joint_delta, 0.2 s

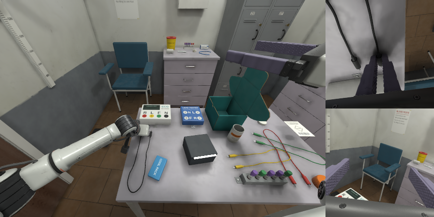R joints 11 46 48 143 -104 77 8, 425 -334 466, 95 30 -7, 30 -95 5, 128. L joints 59 13 -77 82 -144 68 -130, 587 -16 17, 50 -18 -85, 34 94 0, 11. Torso joints 374. Base. Camera 152 -22 553, 74 -20 -65, -26 -96 0

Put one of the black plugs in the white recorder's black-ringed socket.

R500500501500501500500500 L501506521516508511535489 B500500500
